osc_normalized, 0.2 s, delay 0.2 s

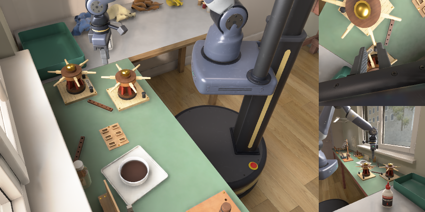R 516 100 195, 0 0 -100, 0 100 0, 22. Base. Camera 302 968 833, 1 -70 -72, -100 -2 1

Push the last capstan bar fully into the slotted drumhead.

done
